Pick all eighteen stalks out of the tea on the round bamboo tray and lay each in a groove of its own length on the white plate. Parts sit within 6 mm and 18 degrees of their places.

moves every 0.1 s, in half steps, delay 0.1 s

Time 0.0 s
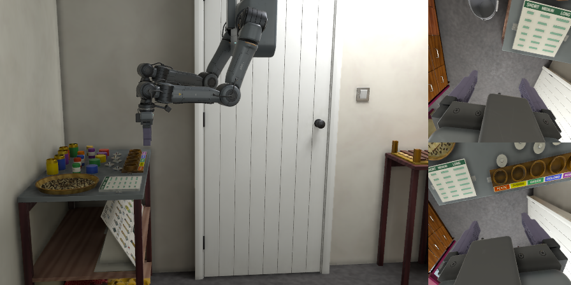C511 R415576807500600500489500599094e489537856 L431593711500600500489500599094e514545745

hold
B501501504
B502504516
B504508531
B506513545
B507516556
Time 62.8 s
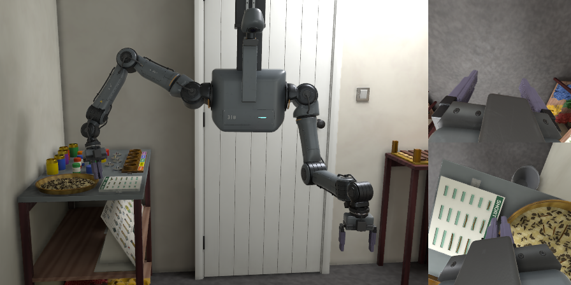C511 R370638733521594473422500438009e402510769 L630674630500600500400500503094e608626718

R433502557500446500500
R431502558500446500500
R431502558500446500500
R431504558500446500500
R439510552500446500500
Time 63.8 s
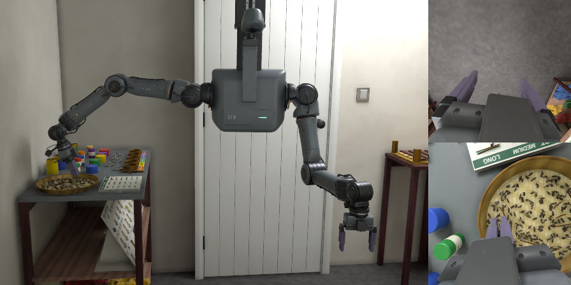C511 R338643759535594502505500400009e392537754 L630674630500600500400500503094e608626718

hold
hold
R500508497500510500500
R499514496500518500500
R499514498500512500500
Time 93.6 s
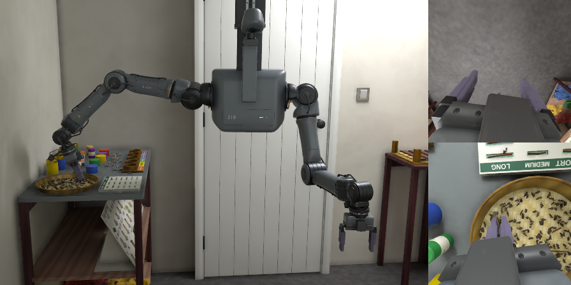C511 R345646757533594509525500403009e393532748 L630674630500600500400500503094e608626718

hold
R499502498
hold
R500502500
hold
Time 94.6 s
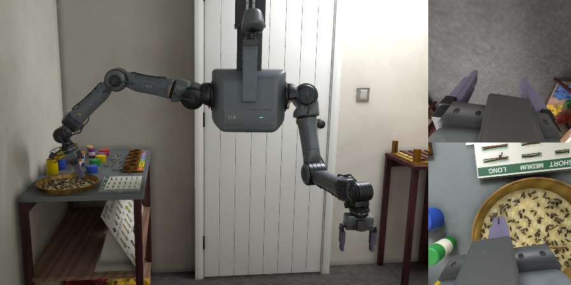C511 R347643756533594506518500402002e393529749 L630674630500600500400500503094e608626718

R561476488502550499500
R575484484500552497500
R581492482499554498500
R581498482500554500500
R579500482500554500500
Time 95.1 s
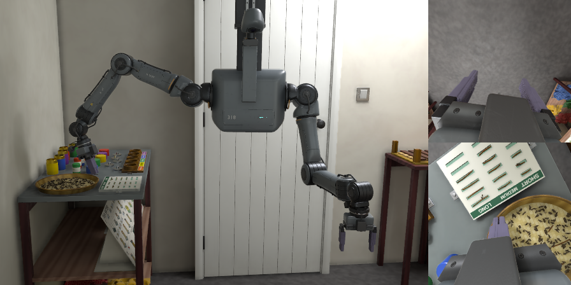C511 R365638752533594490470500405002e399513759 L630674630500600500400500503094e608626718

R579500482500552500500
R577500483499552498500
R577500483499554498500
R577498483500554500500
R575498484500552500500e529476536
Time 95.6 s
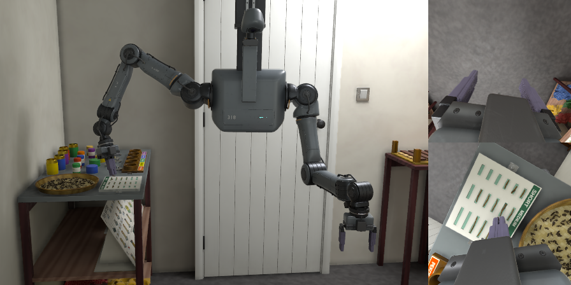C511 R387638748523594475427500432002e406504774 L630674630500600500400500503094e608626718

R575500484500552500500
R574504486500554500500
R565508487499554498500
R553514491499550498500
R537524493500542500500
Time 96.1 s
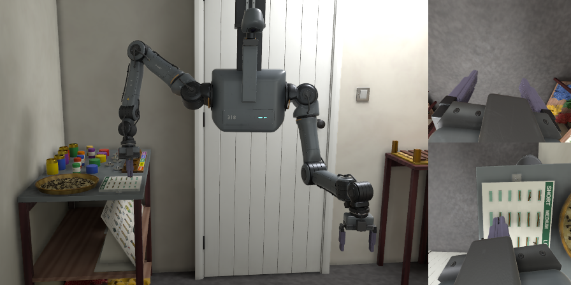C511 R407639744508594466403500477002e413500783 L630674631500600500400500503094e608626718

R525530497502530499500
R513520498500514500500
R504506499500504500500
hold
hold
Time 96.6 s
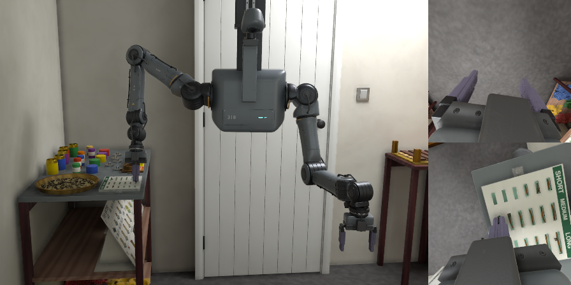C511 R411644743502594466400500496002e411505786 L630674630500600500400500503094e608626718

hold
hold
hold
hold
hold
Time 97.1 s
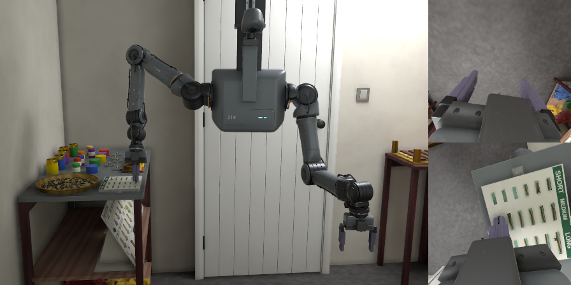C511 R411644743502594466400500496002e411505786 L630674630500600500400500503094e608626718

hold
hold
hold
R498504501
R498508501500500500510
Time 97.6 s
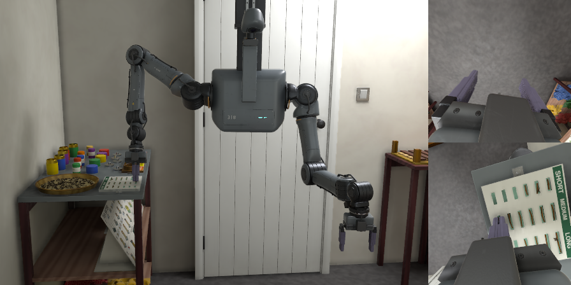C511 R411644743502594466400500496002e411505786 L630674630500600500400500503094e608626718

R498506501500500500508
hold
R500500500
R497498500
R488488497
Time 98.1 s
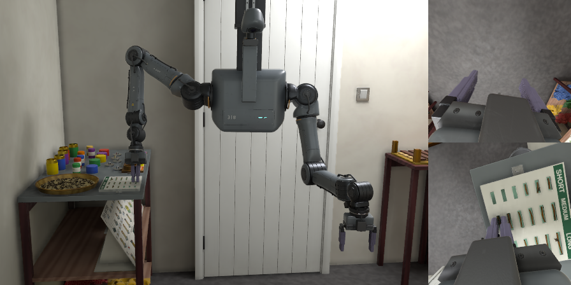C511 R411645743502594466400500496009e410506786 L630674630500600500400500503094e608626718

R472476493
R445474486
R420476479500502500500
R399482474
R386488470
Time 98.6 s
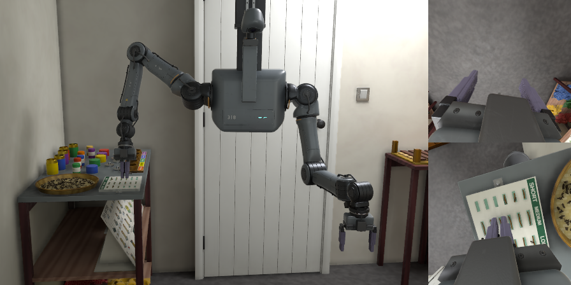C511 R397639740502594466400500496009e412502785 L630674630500600500400500503094e608626718

R379494467
R379498467500502500500
R379500467
R379502467500502503500
R379502470500502503500
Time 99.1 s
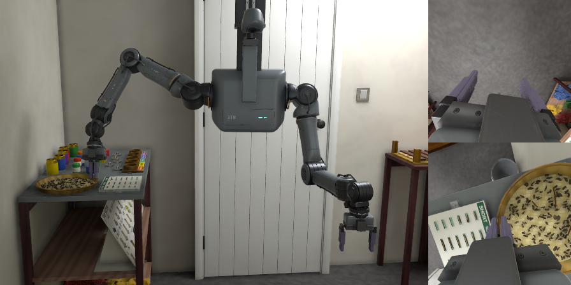C511 R363638730502594466400501497009e405510778 L630674630500600500400500503094e608626718

R382502470
R394508474500502500500
R412516478
R435526483501502502500
R457530489
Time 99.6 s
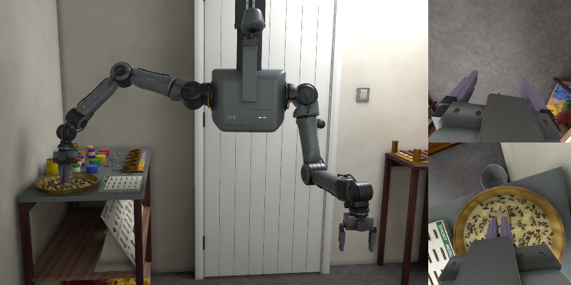C511 R335641723502594466400501499009e396525767 L630674630500600500400500503094e608626718

R479520495
hold
hold
hold
R500500500
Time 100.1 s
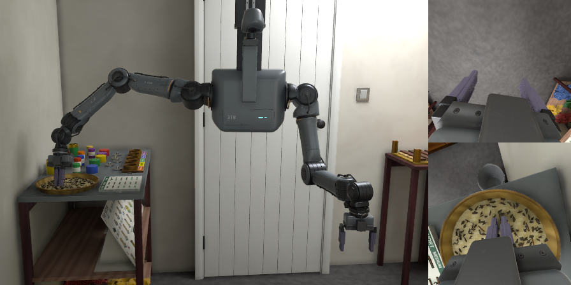C511 R331644722501594466400500499009e394532764 L630674630500600500400500503094e608626718

hold
hold
hold
R499508498
R497514500
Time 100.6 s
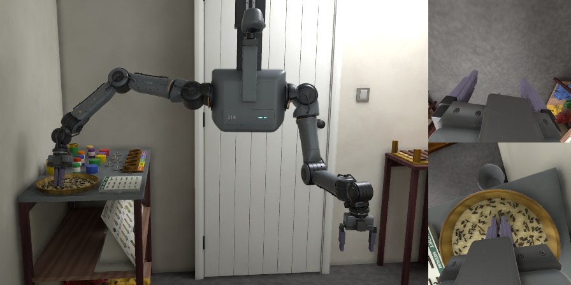C511 R331644722501594466400500499009e394532764 L630674630500600500400500503094e608626718

R499514498
R498508501500500500491
R498504501
R500502500
hold
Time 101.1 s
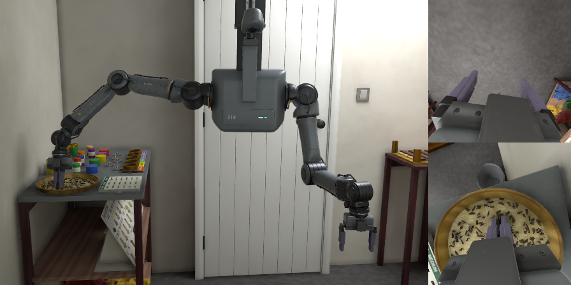C511 R330647722501594466400500499009e393534763 L630674630500600500400500503094e608626718

hold
hold
R503500500
R504486502
R509472506
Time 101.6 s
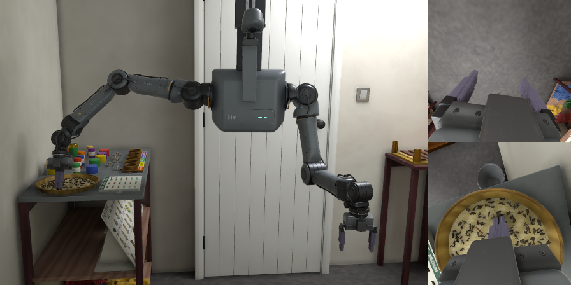C511 R331646722501594466400501499002e393534763 L630674630500600500400500503094e608626718

R526466515
R549468526500498500500
R574476540
R591486550499496498500
R599494554
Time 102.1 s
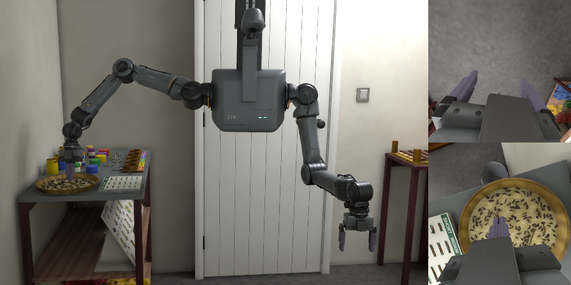C511 R344639729500594466400500498002e398521771 L630674630500600500400500503094e608626718

R599498554500498500500
R599498554500498500500
R599500554
R599500554500496497500
R598500552
